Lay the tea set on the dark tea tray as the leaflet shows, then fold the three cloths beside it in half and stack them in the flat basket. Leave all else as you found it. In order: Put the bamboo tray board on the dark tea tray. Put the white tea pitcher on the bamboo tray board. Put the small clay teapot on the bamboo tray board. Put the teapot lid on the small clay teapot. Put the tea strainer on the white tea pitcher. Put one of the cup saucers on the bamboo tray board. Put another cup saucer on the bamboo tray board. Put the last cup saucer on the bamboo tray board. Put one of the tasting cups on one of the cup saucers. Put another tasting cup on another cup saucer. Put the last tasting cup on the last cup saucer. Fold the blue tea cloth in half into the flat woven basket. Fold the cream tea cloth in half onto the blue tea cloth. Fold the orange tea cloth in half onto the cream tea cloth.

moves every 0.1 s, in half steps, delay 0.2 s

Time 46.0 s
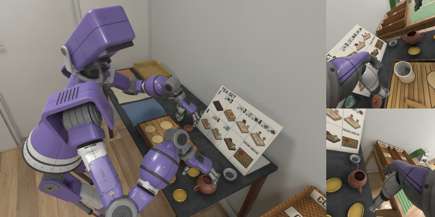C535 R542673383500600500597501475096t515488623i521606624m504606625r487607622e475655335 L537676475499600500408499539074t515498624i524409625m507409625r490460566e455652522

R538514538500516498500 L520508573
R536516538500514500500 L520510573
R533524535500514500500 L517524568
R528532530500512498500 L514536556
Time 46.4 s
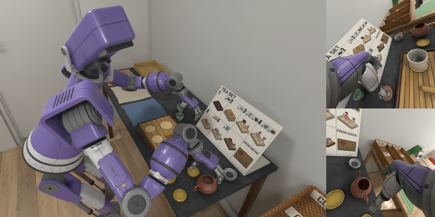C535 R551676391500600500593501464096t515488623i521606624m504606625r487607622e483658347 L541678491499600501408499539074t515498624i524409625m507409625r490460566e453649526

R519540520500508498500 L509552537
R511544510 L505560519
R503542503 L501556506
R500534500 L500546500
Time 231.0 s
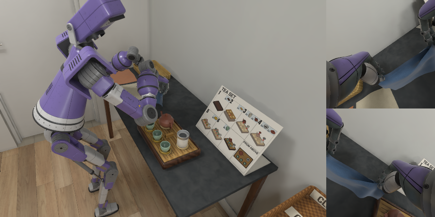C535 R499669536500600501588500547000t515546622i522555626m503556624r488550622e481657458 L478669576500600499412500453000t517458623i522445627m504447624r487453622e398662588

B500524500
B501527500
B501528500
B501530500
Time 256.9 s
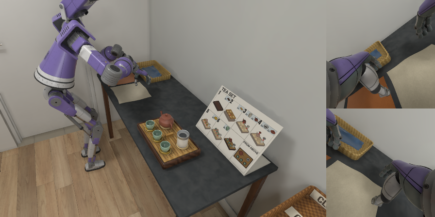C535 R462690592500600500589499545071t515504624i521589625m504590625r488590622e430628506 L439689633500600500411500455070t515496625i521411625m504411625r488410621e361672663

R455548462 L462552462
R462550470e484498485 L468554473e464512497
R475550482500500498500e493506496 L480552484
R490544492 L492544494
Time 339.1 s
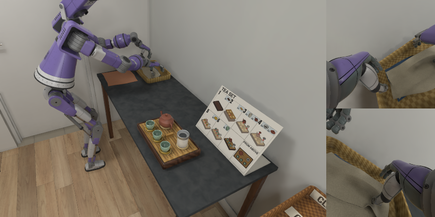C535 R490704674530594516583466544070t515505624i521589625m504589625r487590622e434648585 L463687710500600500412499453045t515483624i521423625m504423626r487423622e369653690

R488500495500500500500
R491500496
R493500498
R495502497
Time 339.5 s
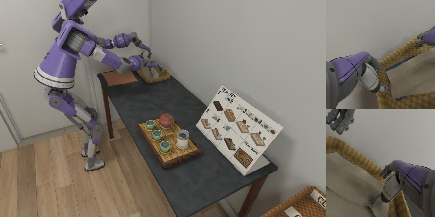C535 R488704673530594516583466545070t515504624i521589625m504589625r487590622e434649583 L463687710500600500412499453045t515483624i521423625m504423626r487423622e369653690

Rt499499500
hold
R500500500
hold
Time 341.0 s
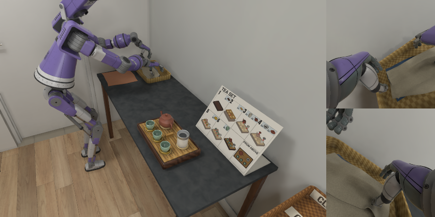C535 R490704674530594516583466545072t515503624i521589625m504589625r487590622e433648585 L463687710500600500412499453045t515483624i521423625m504423626r487423622e369653690

R505502503t500502500
R502500501
hold
hold
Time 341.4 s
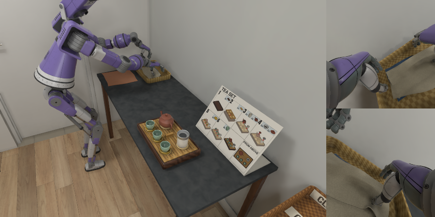C535 R491704675530594516583466545070t515504624i521589625m504589625r487590622e433648586 L463687710500600500412499453045t515483624i521423625m504423626r487423622e369653690

R500492500t500498500i500503500m500503500r500503500 L494498500t500503500i500497500m500497500r500497500
R498480499499502502500t500494500i500505500m500505500r500505500 L487494497t500508500i500492500m500492500r500491500
R496466499498502507500 L480490495t500514500i500487500m500487500r500486500
R493454498496500509500t500496500e522478490 L473486492500502500500t500515500i500486500m500486500r500485500
R485454491494500510500e523476486 L467486492
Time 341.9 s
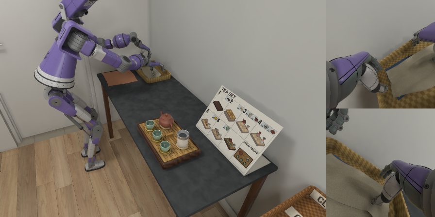C535 R491702675530594515583467544074t515503624i521592625m504591625r487592622e434647586 L462686710500600500412499453051t515486625i521420625m504420626r487420622e367653691

R474456486493502512500e520482483 L465486492500502500500
R467460482491502515500 L465490490
R464466480491500515500 L465496490
R462466481493500514500 L463498491500500500500
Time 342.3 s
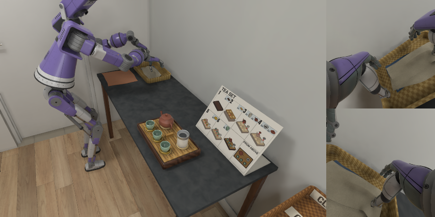C535 R486691672521597511586476545080t515499624i521594625m504594625r487595622e439643581 L454683708500600500411500454079t515501625i521406625m504406626r487405622e360656693

R460472479493502512500 L463500491
R457478478494502510500 L463502491
R455488476494500510500 L465506490
R452496475496500507500 L463506491500500500500
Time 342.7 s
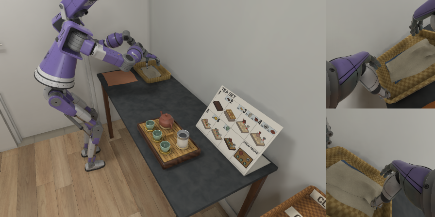C535 R479685668513599507588485545080t515499624i521594625m504594625r487595622e441642578 L447682706500600500411501454080t515501624i521406625m504406626r487405622e354658694

R452502475498500507500e501506479 L465506490
R452504473497500505500e501508479 L465506490
R452504473497500505500e499510480 L464506488
R452506473497500505500 L463506491500500500500
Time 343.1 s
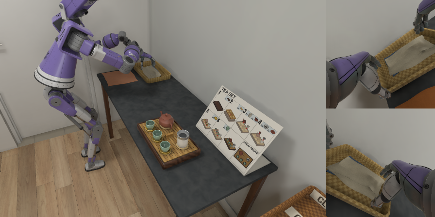C535 R467684662507600504589492545080t515499624i521594625m504594625r487595622e441644572 L438684704501600500411501454080t515501624i521406625m504406626r487405622e344660695

R452504475497500505500 L463504491
R453506477497500505500 L465506490
R460504479497500505500 L469504491500500500500
R471504483 L478502493
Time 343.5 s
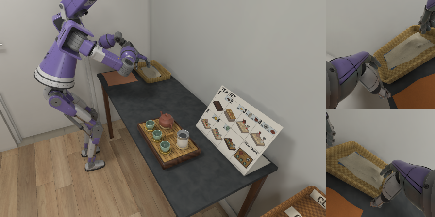C535 R457685657505600502589495545080t515499624i521594625m504594625r487595622e440646569 L431685702501600501411501454080t515501624i521406625m504406626r487405622e337661695

R481502490499500502500 L487502497
R491502496 L493502498
hold
R500500500
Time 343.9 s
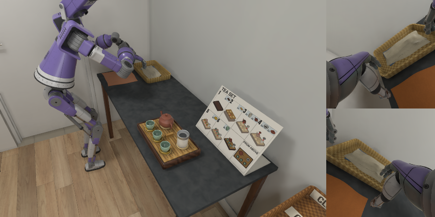C535 R451685653503600501589497545080t515499624i521594625m504594625r487595622e439648567 L426685701501600501411501454080t515501624i521406625m504406626r487405622e332661695

hold
R498500499
R493504498 L493504498
R488508493 L486508495
R478512487e498504492 L477512489
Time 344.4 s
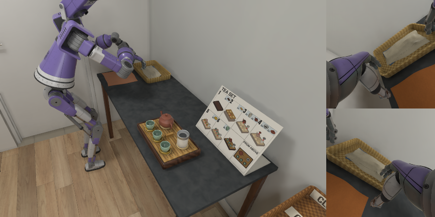C535 R450686653502600501589498545080t515499624i521594625m504594625r487595622e439648567 L426686701501600501411501454080t515501624i521406625m504406626r487405622e332661695

R471516484 L472516486501500498500
R467518482 L465520484
R464520480 L465520482
R464520480 L465520482
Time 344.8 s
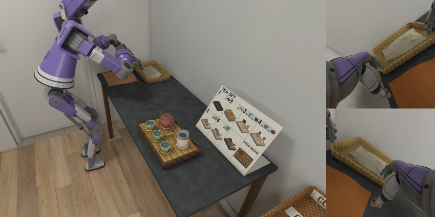C535 R445688651502600501589497545080t515499624i521594625m504594625r487595622e438650565 L420689699502600501411502454080t515501624i521406625m504406626r487405622e327661694

R464520480 L465520482
R464522480 L465520482
R464524480498500500500 L465524484500502500500
R469526483e491512490 L467526483
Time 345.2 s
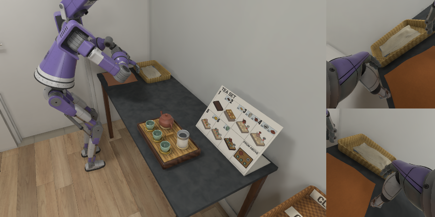C535 R436694646502600501589498545080t515499624i521594625m504594625r487595622e434655561 L412693694502600501411503454080t515501624i521406625m504406626r487405622e315662691

R471530483e491510490 L469530485500500500500
R471530484 L474530488
R474530488 L479530489
R479528491 L481528490e477496491
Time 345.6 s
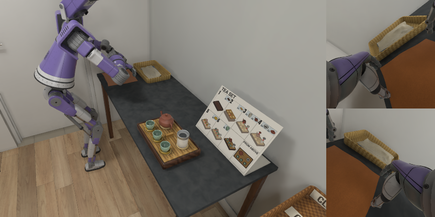C535 R430699642502600501589498545080t515499624i521594625m504594625r487595622e433657560 L406699691503600501411503455080t515501624i521406625m504406626r487405622e309661689

R485522491 L485522491e482496494
R490514494 L490516494
R493510496 L493510496
R496506499
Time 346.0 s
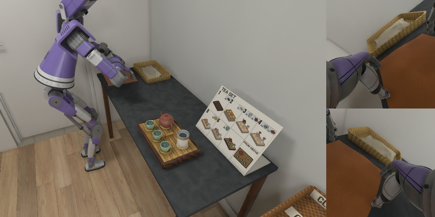C535 R426704640502600501589498545080t515499624i521594625m504594625r487595622e430659558 L402704689503600501411503455080t515501624i521406625m504406626r487405622e304660687

L500502500
hold
hold
R498504500 L498504499502500500500
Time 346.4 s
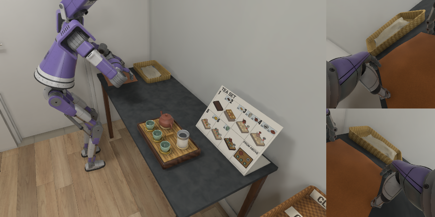C535 R425705640502600501589498545080t515499624i521594625m504594625r487595622e429660557 L401705689503600501411503455080t515501624i521406625m504406626r487405622e303660686

R496510501 L497510497
R494512501 L497512497
R494512501 L497512497
R496510501 L497510497
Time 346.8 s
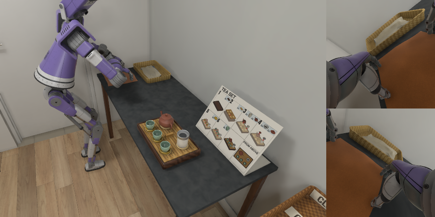C535 R424707640502600501589498545080t515499624i521594625m504594625r487595622e428661557 L401707689503600502411503455080t515501624i521406625m504406626r487405622e302661685

R498506500 L498506499
hold
hold
hold
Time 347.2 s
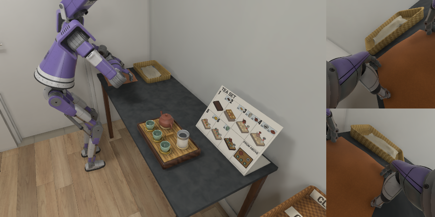C535 R424708640502600501589498545080t515499624i521594625m504594625r487595622e428661558 L400708688503600502411503455080t515501624i521406625m504406626r487405622e302661685

R500502500 L500502500
L500504500500498500500
R500504500502500500500 L500504500
R500506500 L500504500498500500500
R502506500 L502506500
R500504500
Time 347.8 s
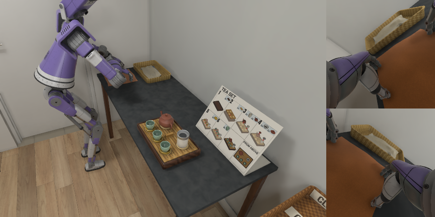C535 R424709640502600501589497545080t515499624i521594625m504594625r487595622e428662557 L400709688503600502411503454080t515501624i521406625m504406626r487405622e302662684

R500504500 L500502500
hold
hold
hold
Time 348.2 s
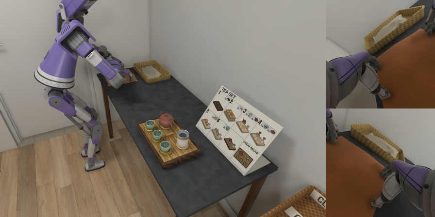C535 R424710640502600501589498545080t515499624i521594625m504594625r487595622e427662557 L400710688503600501411503454080t515501624i521406625m504406626r487405622e302662684

R500502500 L500504500
R500504500t501501500 L500506500
L500508500
R500506500
R500506500500500500500
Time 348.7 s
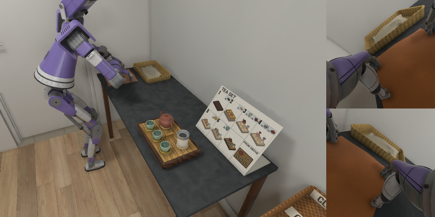C535 R424710640502600501589498545080t515499624i521594625m504594625r487595622e427662557 L401710688503600501411503454080t515501624i521406625m504406626r487405622e302662684

R500506500
Lt500499500
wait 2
Lm500499499
Lt500498500
Rm500501500 L498508500
Rt502501500
hold
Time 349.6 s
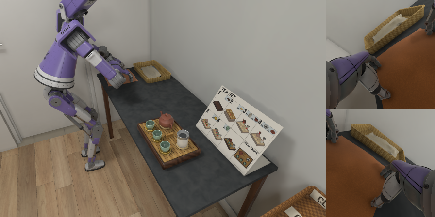C535 R424710640501600501589498545080t515499624i521594625m504594625r487595622e427662557 L401710688502600501411502454081t515501624i521406625m504405625r487405622e303662684

Rt502501501 Lt501498501m500500501
hold
R500506500500500500500 L500508500500500500500
R500508500
hold
R500506500 L498506500t501497500
Rt503501500
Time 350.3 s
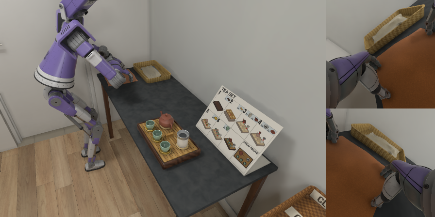C535 R424710641501600501589499545080t514499625i521594625m504595625r487595622e427662557 L401710688502600501411502454081t515501624i521406625m504406625r487405622e303662684

hold
hold
Rt503501500m500499500 L500508500m500501500
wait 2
Rt501506500i500494500m500494500r500495500 Lt500492501i500506500m500505500r500505500
Rt501511500i500488500m500489500r500489500 Lt500487500i500512500m500511500r500511500
Rt501513500i500488500m500488500r500488500 Lt500486500m500512500r500511500
R502506500t501511501i500497500m500497500r500495500 L498506500t500498500i500505500m500511500r500505500
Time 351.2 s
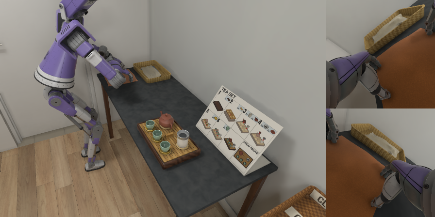C535 R424710641501600501589499546080t515499624i521593625m504594625r487594622e427662557 L401710688502600501411502454080t515502624i521407625m504406625r487406622e303662684

Rt502529498i499489499m500492499r500497500 Lt501489501i500504500m500502500r500504500
Rt503546491i499480497m500487498r500498500 Lt502472498i500514499m500506499r500505500
Rt504549488i499477496m500486498 L500508500t503455492i500523496m500510498
Rt504541487i500481496m500486498r500493500 Lt504451489i499523495m500513498r500504500
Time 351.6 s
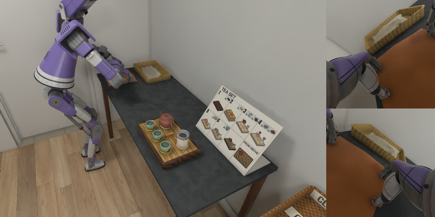C535 R423710640501600501589499546066t514504624i521582625m504587625r487584622e427662557 L401710688502600501411502455067t515498624i521418625m504415625r487416622e303662684

Rt498478505i501511502m500500502r500495500 Lt504457488i499517495m500513498r500507500
Rt497461509i501521503m500507502r500501500 Lt498519504i500485503m500500501r500502500
R498500499t497459508i501522503m500511503 L498500499t497537507i501475504m500492502r500496500
R500502500t499478502i500519501m500511502 Lt498539506i501474503m500490502
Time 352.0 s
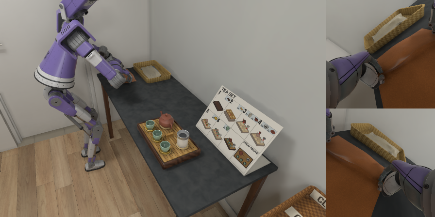C535 R424710641501600501589498545016t516538620i521565623m504573624r487577622e427662557 L401710689502600501411502454006t517455617i520440621m504427623r487424622e303662684

Rt500483501i500504500m500507501 Lt499521502i501483501m500491502
Rt500487500i500498500 Lt500514500i500497500m500498500
Rt500487500 Lt500511500i500503500m500501500
Ri500497500m501502500 Lt500511500i500505500
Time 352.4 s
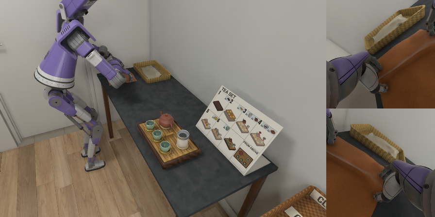C535 R425710641501600501589498545054t515516624i521586625m504583626r487581622e427662557 L401710689502600501411503454054t515485624i521415625m504417625r487419622e303662684

Rm501501500
Rm501500500 Lm500501500
Rm500499500
Rm500498500
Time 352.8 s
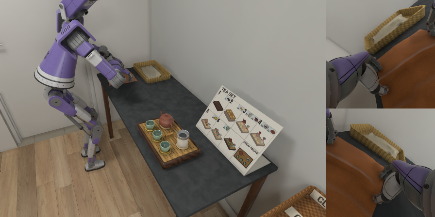C535 R425710641501600501589498545057t515511624i521581625m505584626r487581622e427662557 L401710689502600501411502454056t515489624i521419625m504418625r487418622e303662684

Lt500497501i500505500m500505500r500505500
R495506497m500498500 L493506498501500498500t500490500i500510500m500510500
R493506496t500492500m499497499 L493506496t501486499i500507499m500504499r500505500
L493506498501500496500t503469493i499515497m500507498r500505500
R495504497t500493501 L496506499503500495500t505455484i499523493m500511496r500506500
R495506497 L496504499m500512497r500506500
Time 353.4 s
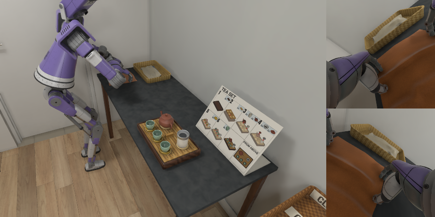C535 R424710641501600502589498545056t515511624i521581625m504582625r487581622e427662557 L400710688503600501411504454039t514481624i521429624m504425624r487424622e301662684

Rt501494500 L497502497t502479491i500514496m500511498r500508500
R493506496t501495500 L495502497t500494499i500508499m500506500r500508500
R493506496 Lt500501502i500506500m500502501r500508500
L498504499t499506504i500504500m500499502r500507500
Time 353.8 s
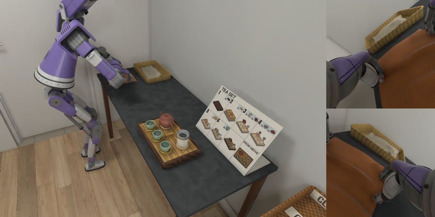C535 R424710640501600501589498545055t515511625i521581625m504581625r487581622e427662557 L399711688505600503411506454000t517452617i520439623m504439622r487433622e300662682

L498508499t499508504i500503500m500499502r500506500
L498508499t499509504i500501501
Rt500494499 Lt499507503m500500501
Lt499506502i501499501r500502500
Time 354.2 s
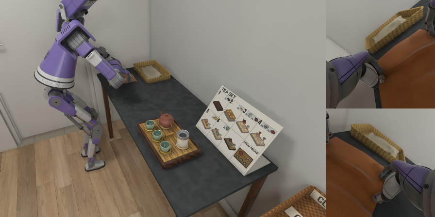C535 R424710640501600501589498545054t515512625i521581625m504581625r487581622e427662557 L399710688506600503411507454005t516459621i520440624m504439624r487441622e299662682

Lt499506502
Rt500493500
Lt499507502m500499501
Lt499503501i500500501m500500501
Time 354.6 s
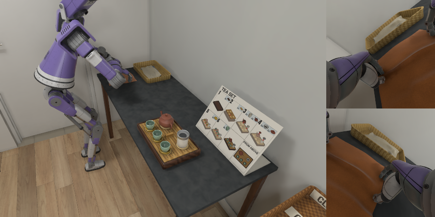C535 R423710640501600501589498545054t515512624i521581625m504581625r487581622e427662557 L399710688506600503411507454006t516460622i521441624m504439624r487443622e299662682

Lt500491497i500507498m500504499
L498506499497500505500t502477489i499515494m500508497r500501500
Lt504469482i499521490m501511495
L497506497497500505500t504473484m501509496r500502500
Li499521491
